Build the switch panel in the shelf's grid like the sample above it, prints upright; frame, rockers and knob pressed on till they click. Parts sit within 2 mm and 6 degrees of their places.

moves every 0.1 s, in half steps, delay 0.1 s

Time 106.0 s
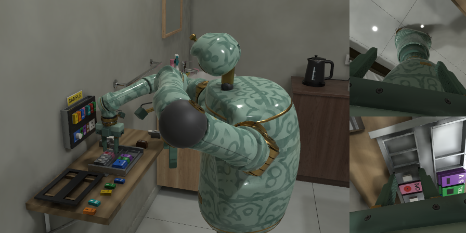C520 R436672603500600500596500473041e492602644 L500616482500600500484500599110e507563410

hold
hold
hold
R502494500
R502480502
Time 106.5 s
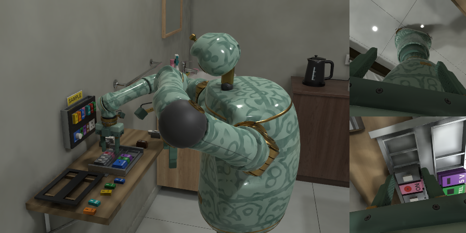C520 R436672603500600500596500473051e492602644 L500616482500600500484500599110e507563410

R503466508500498500503
R506464525500490500500
R508472551500486500500
R506486584500486500500
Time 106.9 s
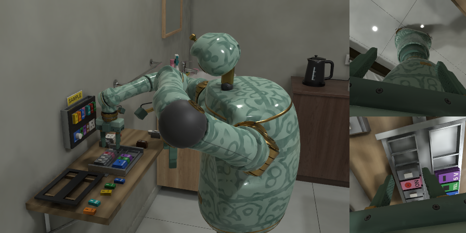C520 R436667605500600500597500476054e495600646 L500616482500600500484500599110e507563410

R500494611500488500504
R485500628
R469500629
R460502614502500502500
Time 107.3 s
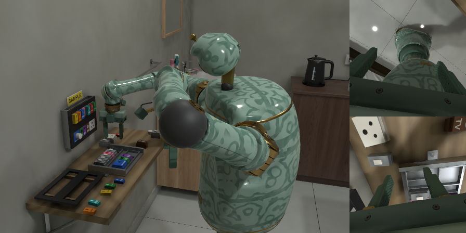C520 R436665627500600500599500484058e503601650 L500616482500600500484500599110e507563410

R464504589
R478512550
R489516520
R497512505
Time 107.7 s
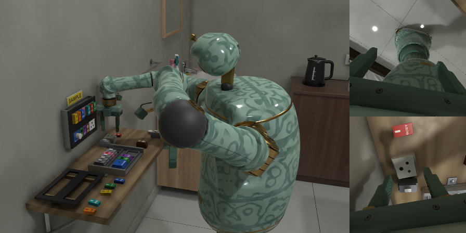C520 R429666646500600501599500484058e500602649 L500616482500600500484500599110e507563410

hold
hold
hold
hold
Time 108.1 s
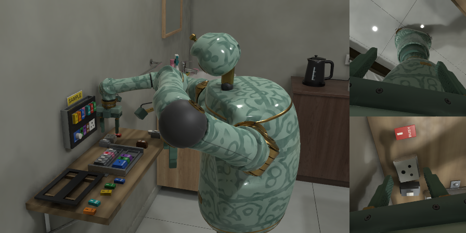C520 R428668646500600501599501484058e499602648 L500616482500600500484500599110e507563410

hold
R500498498
hold
R500500498
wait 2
R500508502500500498500
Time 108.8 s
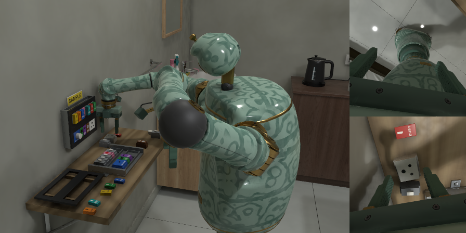C520 R428668646500600501599501484058e499602648 L500616482500600500484500599110e507563410

R500520502
R500526502
R502524502
R502516500e496496499
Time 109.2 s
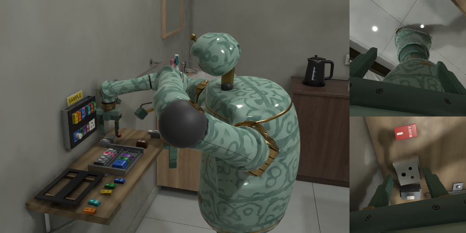C520 R428672646501600501599499484058e498603648 L500616482500600500484500599110e507563410

R502508500500500500472
hold
hold
R500500500
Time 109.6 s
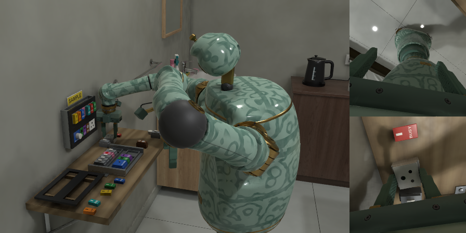C520 R428674646501600501599500484041e498603648 L500616482500600500484500599110e507563410

R500498500
R502482500
R502462498
R507438491
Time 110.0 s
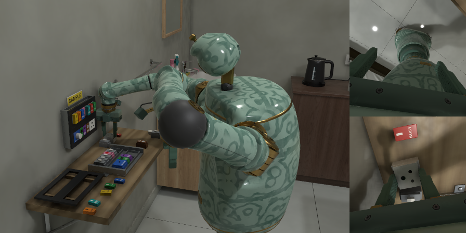C520 R428672646501600501599500484041e498602648 L499616482500600500484500599110e507563410

R517428479500502500500
R537448451500504498500
R556476424500506498500
R573492405500508498500
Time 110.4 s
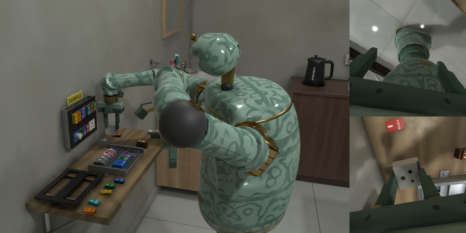C520 R433660639500600501598500482041e503600650 L500616482500600500484500599110e507563410

R580498396500508498500
R581500391498508498500
R578502396498506498500
R565504416498506498500
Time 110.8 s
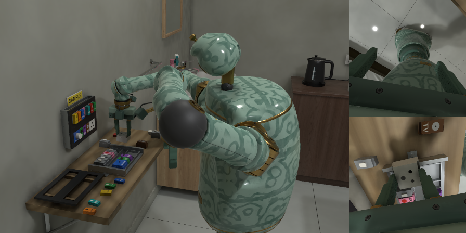C520 R449660617500600501597501476041e511600653 L500616482500600500484500599110e507563410

R547506440
R525512466500502498500
R510518486
R504514497
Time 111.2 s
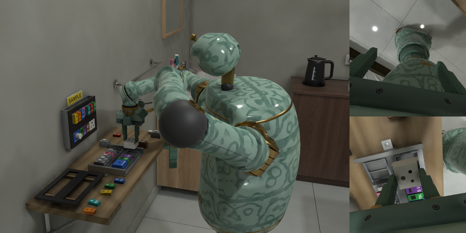C520 R458662607500600501597500474041e511600653 L500616482500600500484500599110e507563410

hold
hold
hold
R500516500496502501500
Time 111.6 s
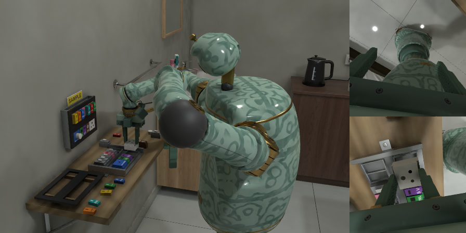C520 R458663607500600501597500474041e511601653 L500616482500600500484500599110e507563410

R500530502494502501500
R500534502
R500532500
R500526498
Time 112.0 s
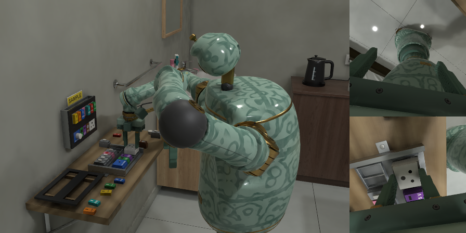C520 R458669607500600498596499473041e512602654 L500616482500600500484500599110e507563410

R500518500
R500508500
R500504500
hold
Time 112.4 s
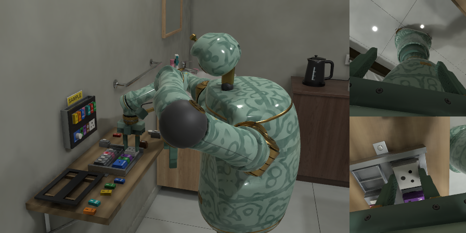C520 R458672607500600499596500473041e511602653 L500616482500600500484500599110e507563410

hold
R500500500500500500500
hold
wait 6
R500500500500500500510
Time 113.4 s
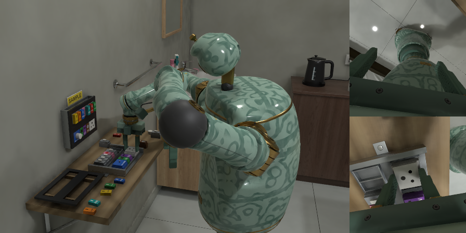C520 R458672607500600499596500474041e511602653 L500616482500600500484500599110e507563410

hold
hold
hold
R502494500
R502482500498500500500
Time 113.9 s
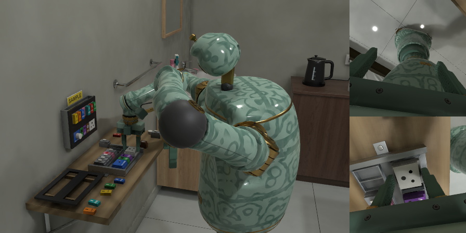C520 R458672607500600499596500474051e511602653 L500616482500600500484500599110e507563410

R503470508
R512468526500500500503
R525474553500500500504
R540486585
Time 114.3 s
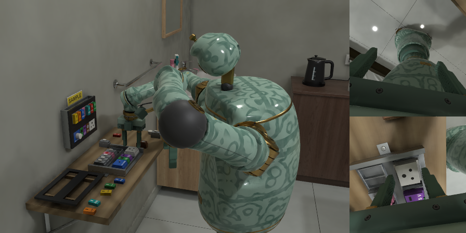C520 R459667609500600499596500474054e514601654 L500616482500600500484500599110e507563410

R550496609502500500500
R556500620
R557500624502500500503e599504500
R557500624e588510494
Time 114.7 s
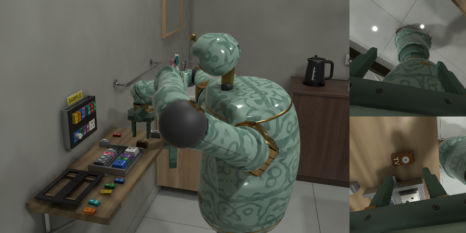C520 R468665631500600499596500474055e534600657 L500616482500600500484500599110e507563410

R556502618502500500500e571512490
R547504602
R535506577
R519512543502500500500
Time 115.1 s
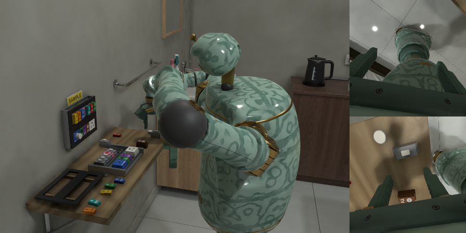C520 R480666655501600500596499474058e550602656 L500616482500600500484500599110e507563410

R509516517
R503512504
hold
hold
